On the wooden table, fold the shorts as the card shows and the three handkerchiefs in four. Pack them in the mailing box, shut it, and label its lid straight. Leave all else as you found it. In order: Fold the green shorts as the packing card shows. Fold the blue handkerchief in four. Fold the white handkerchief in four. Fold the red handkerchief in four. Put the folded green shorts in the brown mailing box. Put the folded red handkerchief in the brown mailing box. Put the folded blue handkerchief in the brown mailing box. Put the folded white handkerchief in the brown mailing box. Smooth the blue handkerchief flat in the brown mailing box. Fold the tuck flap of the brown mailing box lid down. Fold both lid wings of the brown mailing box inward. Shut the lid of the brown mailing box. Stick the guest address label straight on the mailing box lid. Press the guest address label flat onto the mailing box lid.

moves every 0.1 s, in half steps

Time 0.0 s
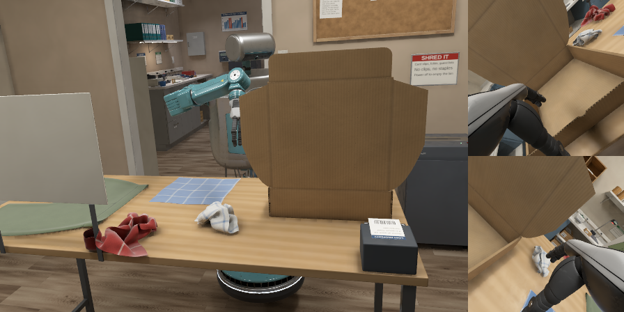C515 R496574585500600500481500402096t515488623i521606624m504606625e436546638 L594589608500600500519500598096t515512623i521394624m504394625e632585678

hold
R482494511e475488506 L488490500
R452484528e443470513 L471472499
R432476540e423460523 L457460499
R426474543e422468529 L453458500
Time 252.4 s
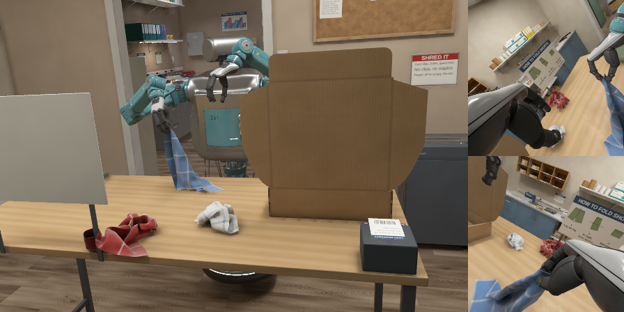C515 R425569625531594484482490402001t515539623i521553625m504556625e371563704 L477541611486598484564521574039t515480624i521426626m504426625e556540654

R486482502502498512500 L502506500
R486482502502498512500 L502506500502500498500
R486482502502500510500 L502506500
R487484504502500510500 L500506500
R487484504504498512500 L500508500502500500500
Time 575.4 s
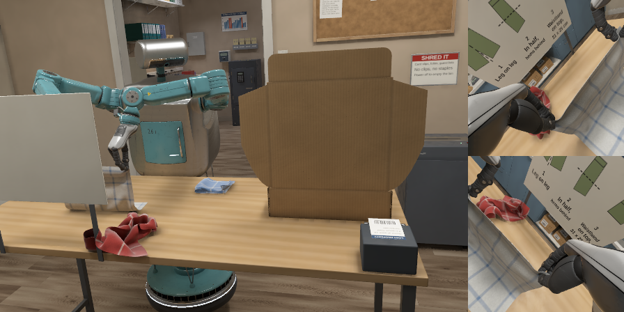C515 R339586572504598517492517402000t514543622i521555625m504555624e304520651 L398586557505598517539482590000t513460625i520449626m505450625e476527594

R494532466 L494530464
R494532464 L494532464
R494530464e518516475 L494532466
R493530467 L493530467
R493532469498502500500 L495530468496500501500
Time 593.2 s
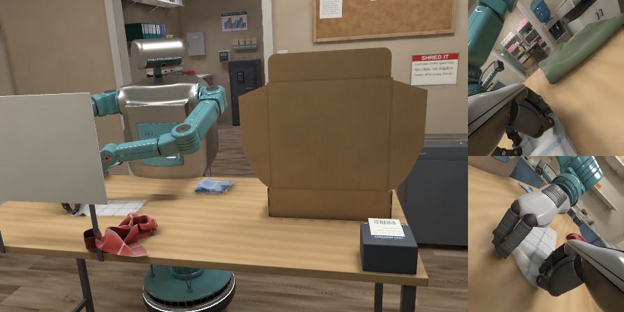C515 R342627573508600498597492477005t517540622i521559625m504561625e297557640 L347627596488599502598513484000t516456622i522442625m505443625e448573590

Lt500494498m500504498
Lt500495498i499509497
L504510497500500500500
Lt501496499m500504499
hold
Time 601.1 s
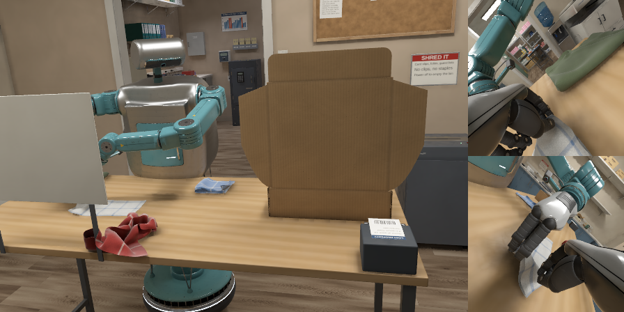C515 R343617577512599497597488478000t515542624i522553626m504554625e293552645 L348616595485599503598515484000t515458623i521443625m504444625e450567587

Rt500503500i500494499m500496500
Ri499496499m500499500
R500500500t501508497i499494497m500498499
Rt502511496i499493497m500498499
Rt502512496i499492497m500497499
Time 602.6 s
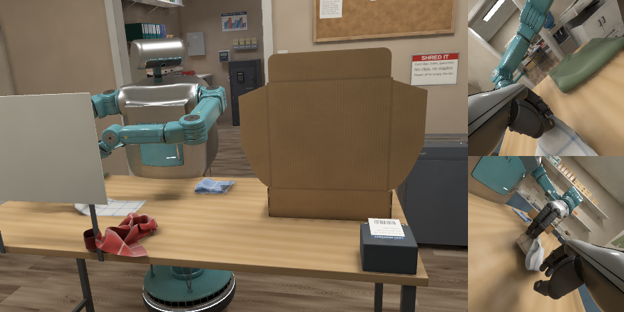C515 R331615577539592494591461485022t515529625i521565625m504566625e293563648 L354608593485599502598515484000t515458623i521443625m504444625e456563584

R483510505496492478500t500498500i500502500m500502500e520538487 L519482493
R483510505497492480500t500493500i500507500m500507500e525536482 L517482495
R488508504497494484500t500493500i500506500m500507500e521528482 L513488496
R494504503m500506500 L508494497
hold
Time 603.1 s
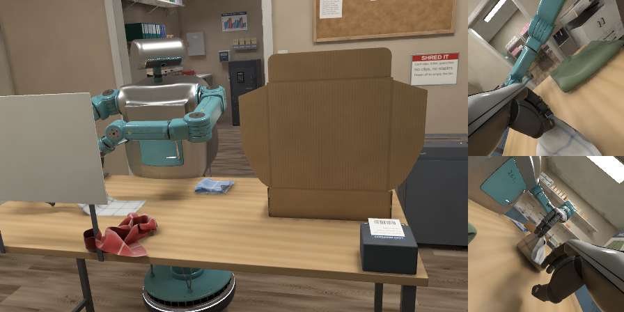C515 R328617578553585494584447491038t515521625i521573625m504574626e298571645 L358604592485599502598515484000t515458623i521443625m504444625e460561583

hold
hold
L492508501
L484514501
L478518502
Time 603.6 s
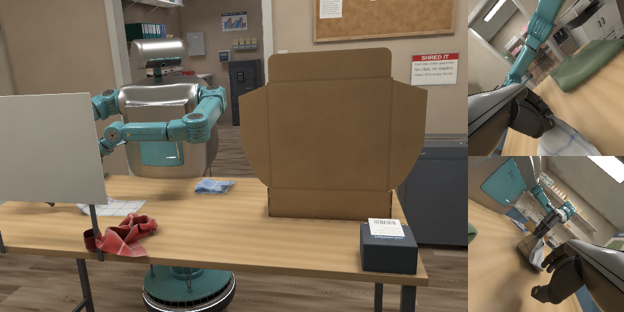C515 R328617578552585494584447491040t515519625i521574625m504575626e298571645 L355606592485599503598515484000t515458623i521443625m504444625e458562584

L480518499
L480518499
L482518499
hold
L496504501
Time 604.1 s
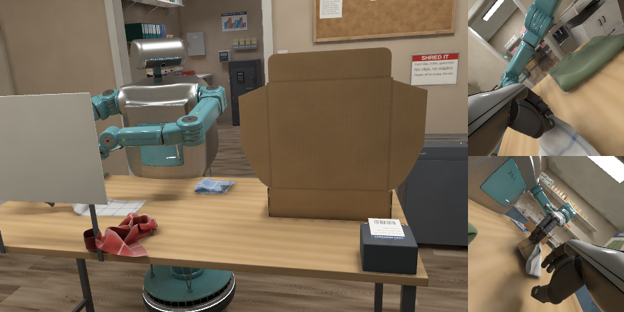C515 R328617578552585494584447491040t515519625i521574625m504575626e298571645 L351610592486599503598515484000t515458623i521443625m504444625e453564585

hold
hold
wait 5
R500498498 L512490500
R498496498 L524482498
R496494499 L528480497
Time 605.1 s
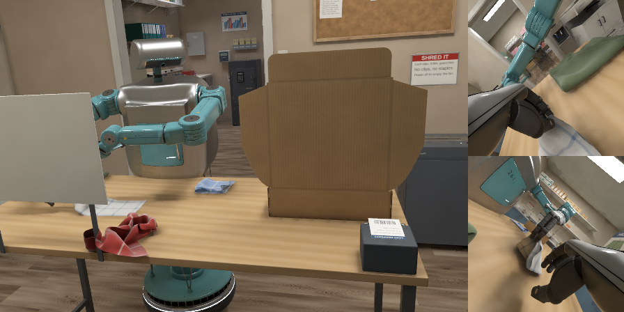C515 R328617578552585494584447491040t515519625i521574625m504575626e298571644 L354608592485599502598515484000t515458623i521443625m504444625e456563585

R494494499e504506497 L529482501
R496494499e502506498 L527480502
R498494498 L528480499
R506492497502500502500 L534482498501500504500e537490492
R513488494503502504500 L538486498501500508500e550496494
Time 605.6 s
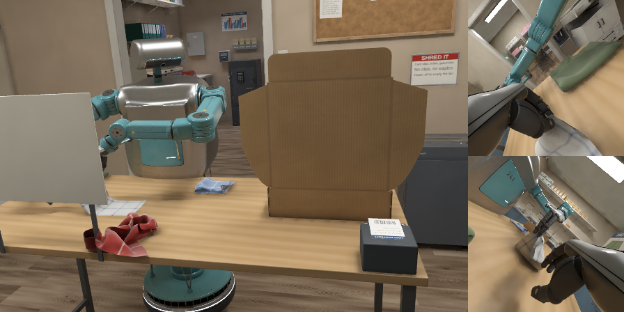C515 R327615577552585494585448491040t515519625i521574625m504575626e298571644 L361603592484599502597516484000t515458623i521443625m504444625e464561583

R519488493501502506500 L540490497504498510500
R519488493499504508500 L540490499504498510500
R519490493501504508500 L542490499504500510500
R519488493501502506500 L542492497504500510500
R519488495501502506500 L540500495504500510500
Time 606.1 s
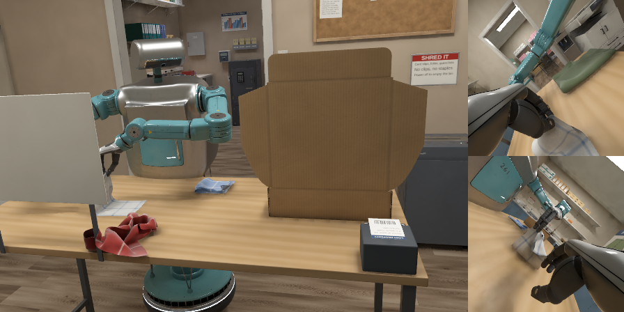C515 R332612575546588494588453488040t515519625i521574625m504575626e296569646 L372600591475597505596525486000t515458623i521443625m504444625e479563583

R517490495501504506500 L540508495502500510500
R516490497501504506500 L540510497502500510500
R516490497501502506500 L540512497504498510500
R516490497501502506500 L540512495504498510500
R516490497501502506500 L539514494504500510500
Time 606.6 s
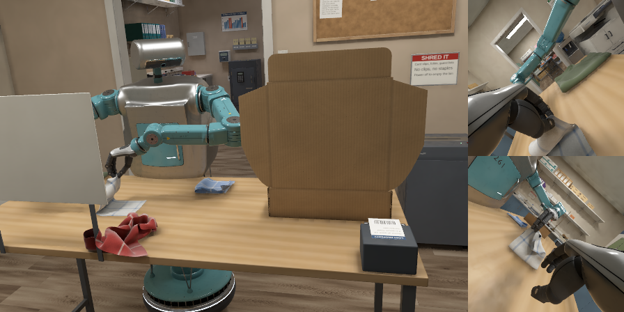C515 R336609574541591494590459485040t515519625i521574625m504575626e294567647 L382602590466594506593534487000t515458623i521444625m504444625e492568587

R516490497501504506500 L536520496503500508500
R518490497501502506500 L532526495502498510500
R515490495501502506500 L530530495502498510500e536516522
R515490495501502506500 L530532495502500510500
R516490497501504506500 L528532495504500510500
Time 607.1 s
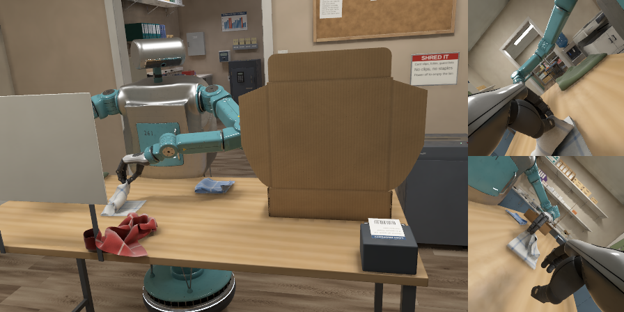C515 R340607573535593494592464483040t515519625i521574625m504575626e294565647 L391609589458590508590543488000t515458623i521444625m504444625e503573593

R518490497501502508500 L528532495504500510500
R520488497501504508500 L524532496501498508500
R524486496501504508500 L516536497501498506500
R524486496502504510500 L512538498501500504500
R523486494502504510500 L512534498501500504500
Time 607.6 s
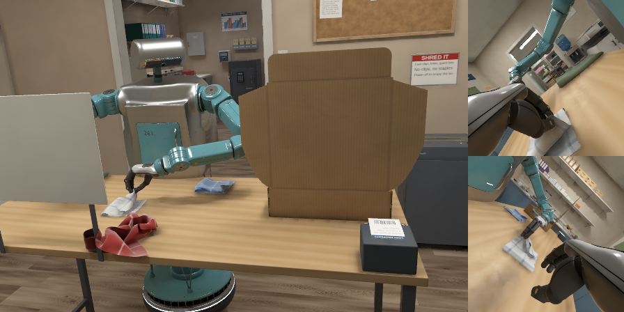C515 R345604573528596494594472479040t515519625i521574625m504575626e294562646 L396618589452587509587549490000t515458623i521444625m504444625e507580599

L508522499
R506496499
hold
hold
hold
hold
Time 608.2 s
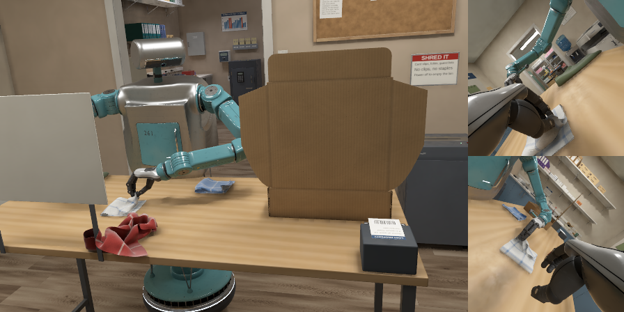C515 R347603572525597494594474478040t515519625i521574625m504575626e294561645 L397621588451587509586550490000t515458623i521444625m504444625e508582601

R528520497502500514500t500506500i500495500m500494500e509488482
R560538494506500525500t500508500i500492500m500492500e522482464
R576542494507500531500i500489500m500488500 L502500498
R574544494507500531500t500506500i500494500m500494500
R572544494507500531500t500505500i500494500m500494500
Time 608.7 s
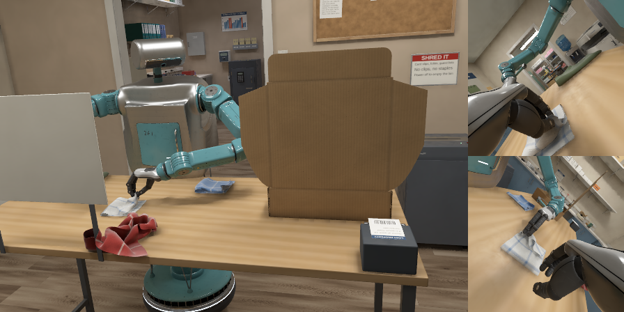C515 R361611571505600499597495477022t515527625i521564626m504564626e300557636 L397621588451587509586550490000t515458623i521444625m504444625e508582601

R568542493507500527500t500505500i500494500m500494500
R554534493503500518500t500505500
R536528494t500506500i500494500m500494500
R524524496t500506500
R522524496t500504499i499497499m500498499e516506489
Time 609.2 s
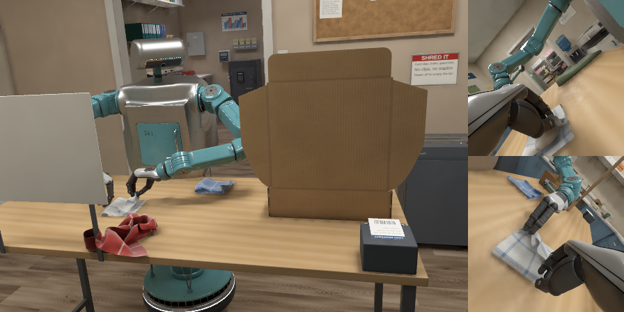C515 R373620570491600502597509477006t515535625i522557626m504556626e311558627 L397621588451587509586550490000t515458623i521444625m504444625e508582601

R526522496
R525520494t500501500
R519516495i500501500
R515506495
R516502497
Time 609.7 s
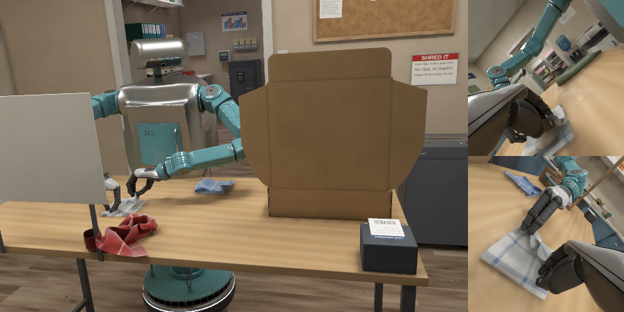C515 R378625569491600502597509477003t515537625i521556625m504556625e315560625 L397621588451587509586550490000t515458623i521444625m504444625e508582601

R518502497
R518502497
R516500497
R516500497
R516498497
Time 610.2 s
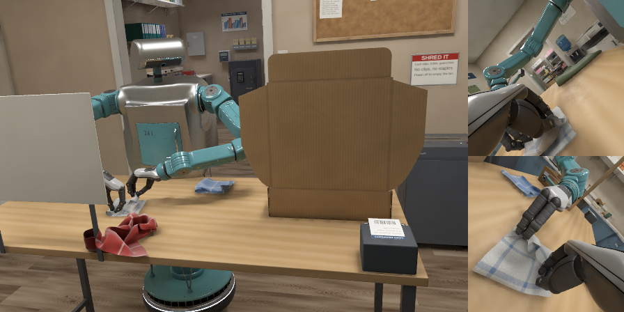C515 R383625568492600502597509477003t515537625i521556625m504556625e318560623 L397621588451587509586550490000t515458623i521444625m504444625e508582601

R518498497
R517496495
R515496495
R516498497
R510498498
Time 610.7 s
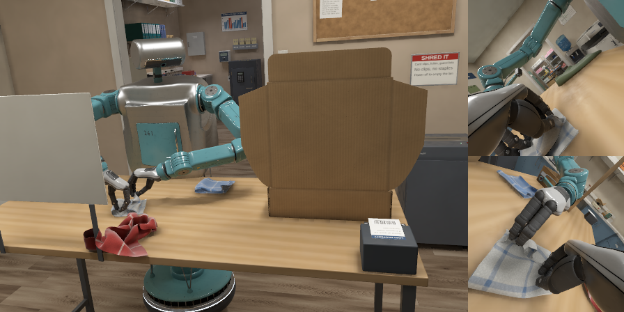C515 R387624567491600502597509477003t515537625i521556625m504556625e321560621 L397621588451587509586550490000t515458623i521444625m504444625e508582601

hold
R500500500
hold
hold
R500496502
R500492502
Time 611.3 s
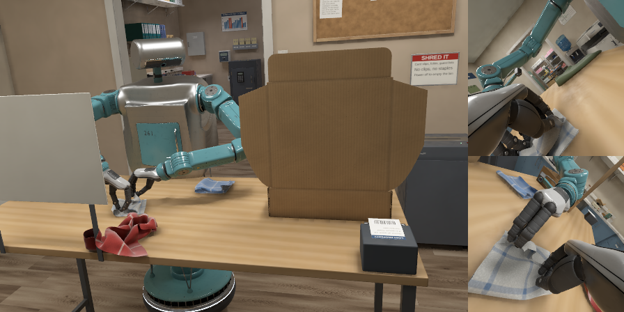C515 R388624567492600502597509477003t515537625i521556625m504556625e322560621 L397621588451587509586550490000t515458623i521444625m504444625e508582601

R500488502
R500490502
R508492501
R516494499
R520496499
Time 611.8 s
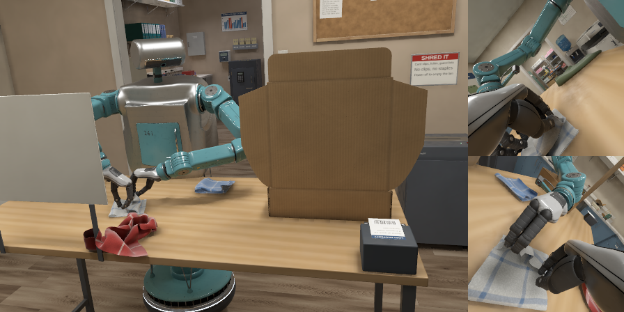C515 R390622567491600502597509477003t515537625i521556625m504556625e322559621 L397621588451587509586550490000t515458623i521444625m504444625e508582601

R520496499e513492492
R520496499e515490491
R520498499
R518500499
R516502499
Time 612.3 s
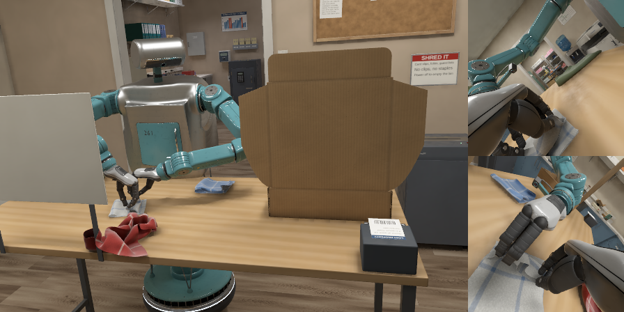C515 R395621567491600502597509477003t515537625i521556625m504556625e326558619 L397621588451587509586550490000t515458623i521444625m504444625e508582601

R516502499
R516502501
R516502501
R514502500
R510500498
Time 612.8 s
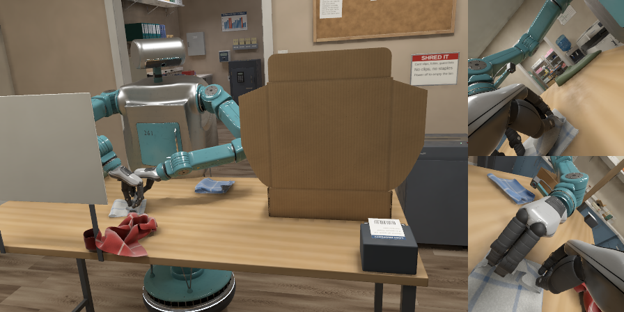C515 R399621567492600502597509477003t515537625i521556625m504556625e329558618 L397621588451587509586550490000t515458623i521444625m504444625e508582601

R504500499
hold
hold
R493494497498496490500t500497500i500503501m500503501
R487488496497492480500
R483486495496492474500t500495499i500505500m500506500
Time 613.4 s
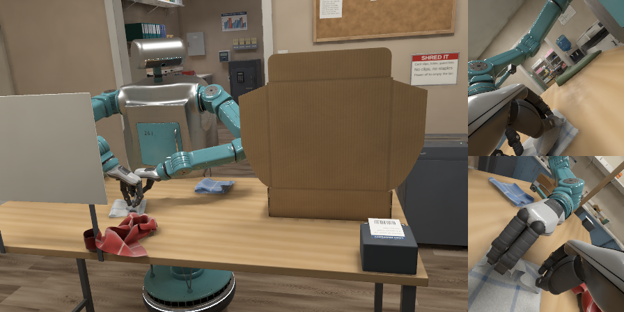C515 R398620567498600501598502480007t515536625i521558626m504558625e326560619 L397621588451587509586550490000t515458623i521444625m504444625e508582601

R485488496496492474500t500498500i500501500m500502500
R483494497496490474500t500494500i500506500m500506500
R479500495498490474500t500497500i500503500m500502500
R479502495498490474500t500493500i500507500m500506500
R479502495496490474500t500499500i500501500m500501500
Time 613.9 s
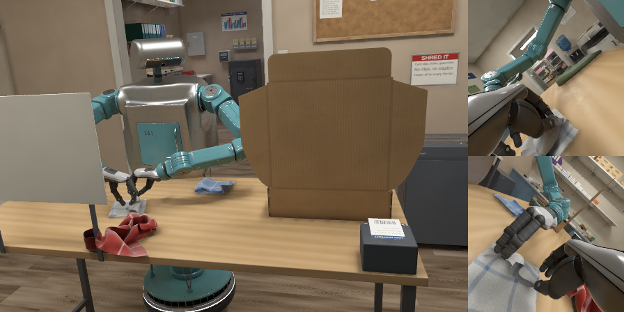C515 R394619565522597498597478489019t515530624i521564625m504564625e321569624 L397621588451587509586550490000t515458623i521444625m504444625e508582601

R479502497496492474500t500494500i500506500m500506500
R479502497496492476500i500505500m500505500
R488502498498494486500
hold
hold
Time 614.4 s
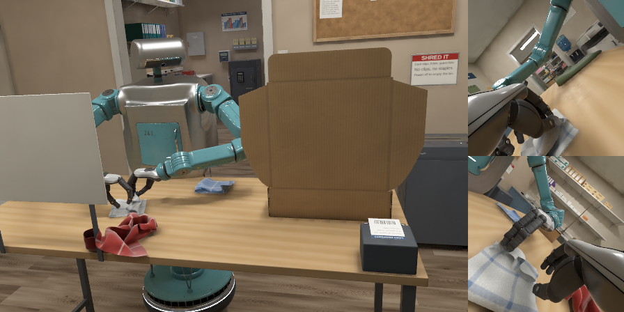C515 R391619565538593498592462495030t515524624i521570626m504570625e320576627 L397621588451587509586550490000t515458623i521444625m504444625e508582601

R500500500
hold
R500504502
R505510503
R505514507e498502500
R507516507e498502500
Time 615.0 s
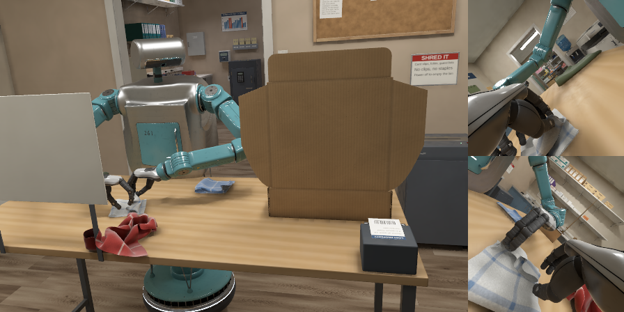C515 R392621566537593498593463495031t515524624i521570626m504570625e320576627 L397621588451587509586550490000t515458623i521444625m504444625e508582601

R507512505
R509506503
R511502502
R511502502
R510502500
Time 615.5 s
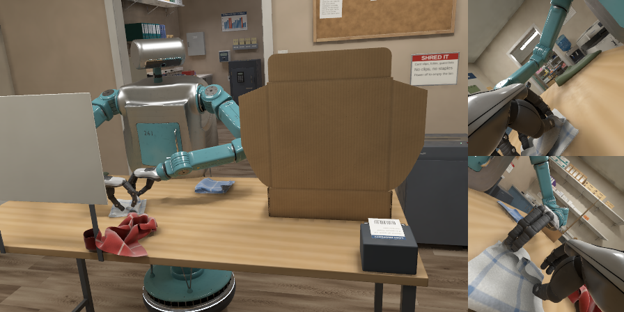C515 R394622566537593498593463495031t515524624i521570626m504570625e321577627 L397620588451587509586550490000t515458623i521444625m504444625e508582601

R510500500
R512500500
R512500500
R510500500i500499500
R511500502
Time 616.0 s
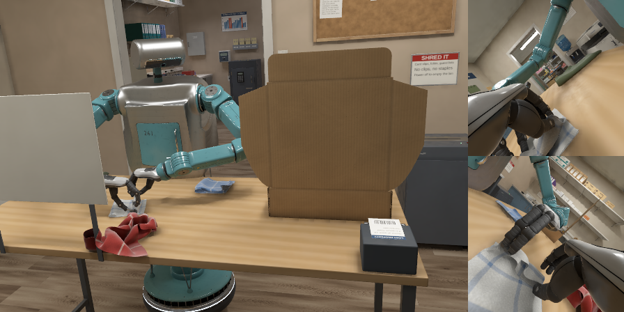C515 R397622566537593498593463495031t515524624i521570626m504570625e322577626 L397621588451587509586550490000t515458623i521444625m504444625e508582601

R511500502m500499500
R511498502
R508498501
hold
hold
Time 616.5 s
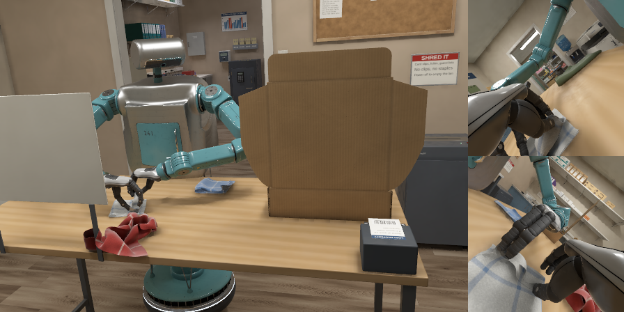C515 R399622567537593498593463495030t515524624i521569626m504569625e323577626 L397621588451587509586550490000t515458623i521444625m504444625e508582601

hold
R498500500t501502500i500498500m500499500
R498502500t501506499i500496499m500498499
R498502500t500501500i500499500m500499500
R498502500t500504499i500497499m500498499
R496502501t500500501i500499500m500499500
Rt500503500i500496500m500496500
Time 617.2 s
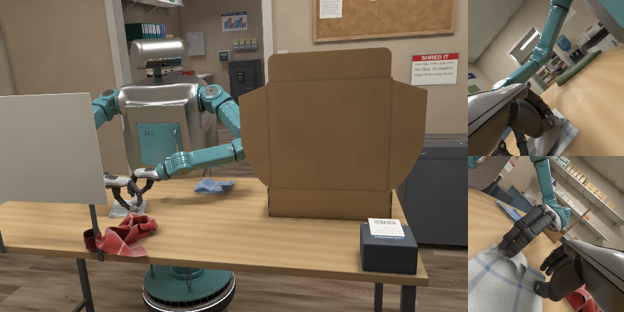C515 R399623567537593498593463495023t515528624i521566625m504567625e323577626 L397621588451587509586550490000t515458623i521444625m504444625e508582601

R498502500t500503501
R498504500t500504500i500496500m500496500
Rt500504500i500496500m500496500
R498502500t500502499i500499500m500499500
R498502500t500506498i500497499m500499499
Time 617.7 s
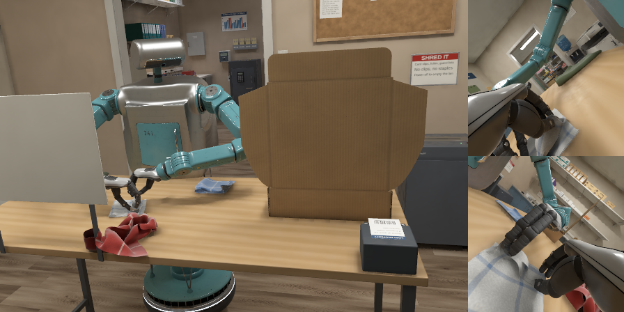C515 R398623567537593498593463495014t515532624i521561625m504562625e323578627 L397621588451587509586550490000t515458623i521444625m504444625e508582601

R498502500t500504500i500496500m500496500
R498502500t500502501
R496502501t500501501
Rt500503500i500496500m500496500
R498502500t500505500i500496500m500496500
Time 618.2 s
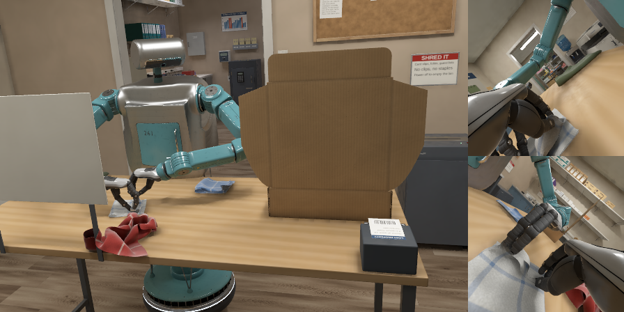C515 R397624567537593498593463495006t515536624i521557625m504558625e322578627 L397621588451587509586550490000t515458623i521444625m504444625e508582601

Ri500495500m500496500
Rt500504500i500495500m500495500
Rt500505500i500495500m500495500
Rt500506500i500493499m500495500
Rt500508499i500493498m500495500
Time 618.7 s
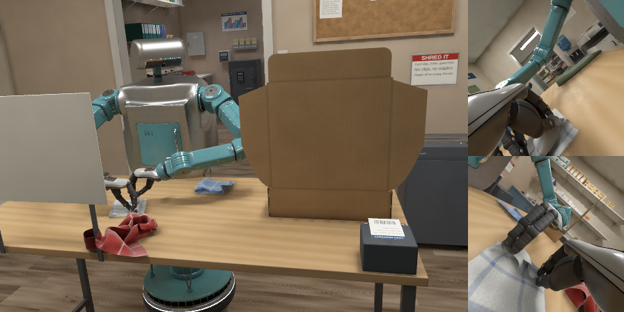C515 R397624567537593498593463495000t515538626i521553626m504552626e322578627 L397621588451587509586550490000t515458623i521444625m504444625e508582601

Rt500506498i500494498m501498499
Rt501511496i499492497m501497498
Rt502515495i499490497m501496498
Rt502515495i499491496m500495498
hold
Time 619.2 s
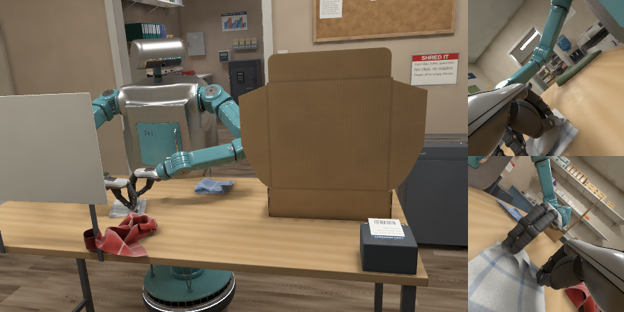C515 R397624567537593498593463495000t515542625i522548625m504550626e322578627 L397621588451587509586550490000t515458623i521444625m504444625e508582601

hold
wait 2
R502496500
R504492499
R506488501
R506488501
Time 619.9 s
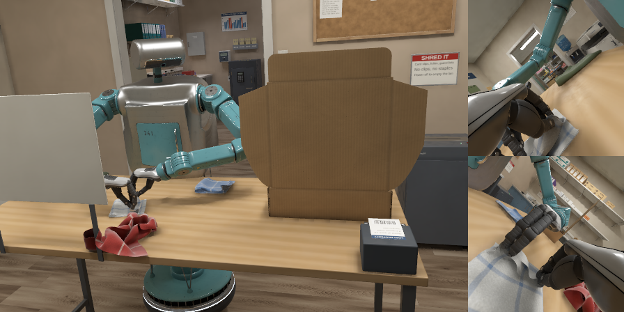C515 R398622567537593498593463495000t513542625i522547624m504549625e322577627 L397621588451587509586550490000t515458623i521444625m504444625e508582601

R504490499
R504490499
hold
Rt503513496
hold
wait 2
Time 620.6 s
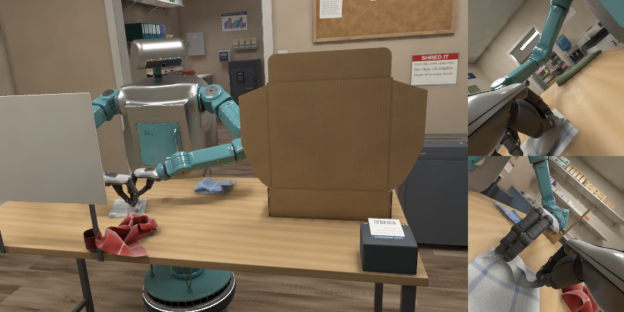C515 R399621567537593498593463495000t513542625i522546624m504550626e322577626 L397621588451587509586550490000t515458623i521444625m504444625e508582601

hold
hold
hold
hold
hold
Ri499494498
hold
hold
hold
hold
hold
Ri498493497
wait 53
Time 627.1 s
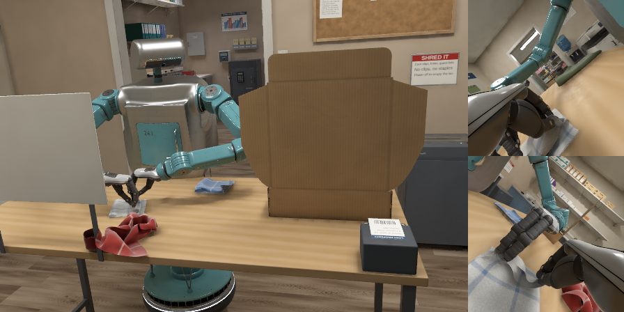C515 R399621567537593498593463495000t513543625i522548625m504551626e322577626 L397621588451587509586550490000t515458623i521444625m504444625e508582601

R495486497501500504500 L492490501
R489472492502502510500 L486478500
R486464490502502512500 L482472499
R486464490502500512500e496460487 L482472499
R488466490500500512500e496460487 L482474501
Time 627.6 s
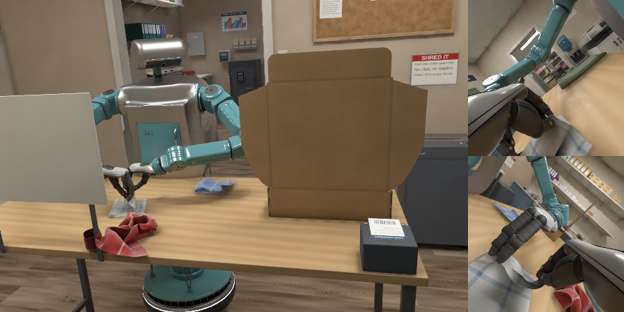C515 R396613565529596498596471494000t513543625i522548625m504551626e321570624 L393615588451587509586550490000t515458623i521444625m504444625e506580598

R486466490500502512500e496464490 L480474499e485482482
R478468491502502510500e495468495 L475472498e479482481
R470468493502500510500 L469472495e474486480
R467470495500500512500 L465474496e470488481
R466470493500502512500 L465474496e468488481
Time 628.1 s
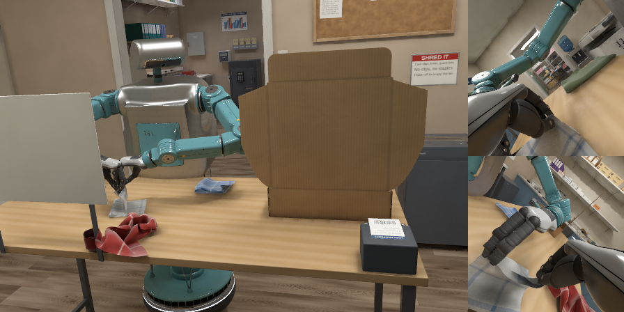C515 R388605563519598498598481493000t513543625i522548625m504551626e319561623 L385608587451587509586550490000t515458623i521444625m504445625e500576593

R467470495502502512500 L465472496e471488483
R469472495502500512500 L467476495e469488483
R466478493502500512500 L465480494e467490485
R465486494500500512500 L463486494e463494486
R463490496500502512500 L461490494e464496488
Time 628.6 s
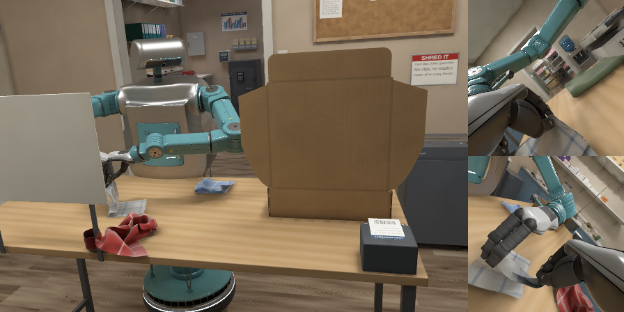C515 R379599562508600499599492492000t513543625i522548625m504551626e317554623 L376602586451587509586550490000t515458623i521444625m504445625e491573589

R463488494502502510500 L461490494e464494488
R463488494502500510500 L463490496e464494490
R465492494500500512500 L465492494e464496492
R473504496 L473502494e471502497
R484514499 L482514499e482510501
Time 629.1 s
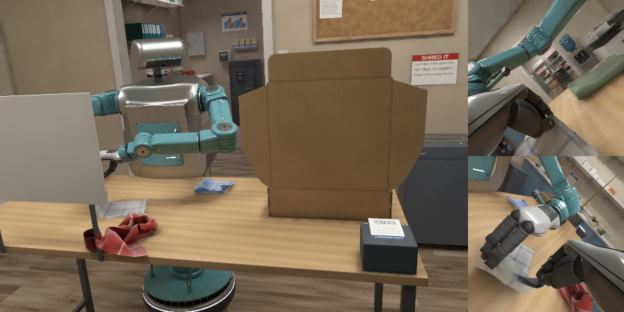C515 R370598560500600500600500491000t513543625i522548625m504551626e316551623 L367602584451587509586550490000t515458623i521444625m504445625e482572586

R488520498 L488520498e486512502
R489520498 L488520498e486512502
R492514499 Le492508501
L498504500
hold
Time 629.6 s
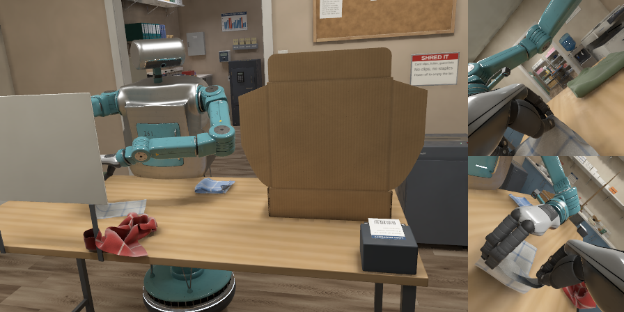C515 R368601560500600500600500491000t513543625i522548625m504551626e315553623 L365605584451587509586550490000t515458623i521444625m504445625e479575587

hold
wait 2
R516500501501500504500 L514500502
R531500503501500506500 L529498505
R539500506501500506500 L537496506
R537500506501500506500 L535494504
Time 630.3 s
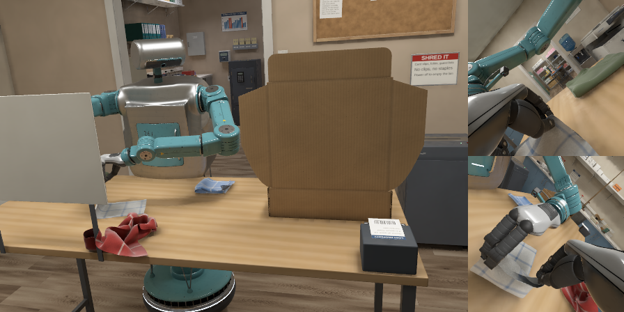C515 R373601561497600500600503491000t513543625i522548625m504551626e318552622 L370604585451587509586550490000t515458623i521444625m504445625e484575587

R535500504501500508500 L535496504
R535500504501500508500 L535498504
R535504504499500506500 L533504505
R533510505499500506500 L527508506502502500500e526498508
R533512505501500508500 L525512504
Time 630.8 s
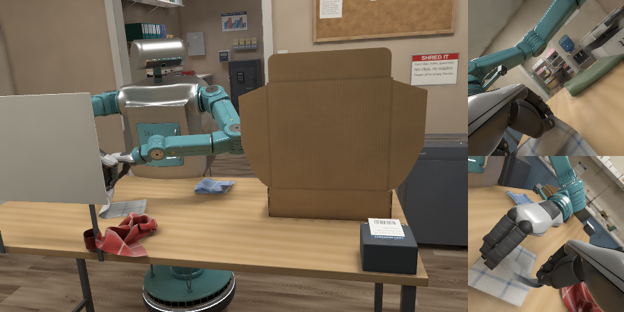C515 R382602562490600501599510491000t513543625i522548625m504551626e323551619 L378605586451587510586550490000t515458623i521444625m504445625e493574590

R533512505501500508500 L527514504
R533514505501500506500 L527514504
R531514503501500506500 L527512504
R529518503499500506500e525494490 L523514504
R527522504499500508500 L521516503
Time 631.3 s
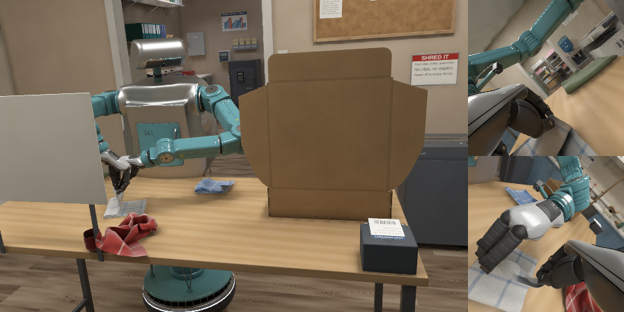C515 R390606563484599501598516491000t513543625i522548625m504551626e330550616 L385608587451587510586550490000t515458623i521444625m504445625e499576593

R525524504501500508500 L521518503
R525524504501500506500 L521518503
R525524504501500506500 L521518503
R527524504501500508500 L521520503
R525528502499500508500 L521524503
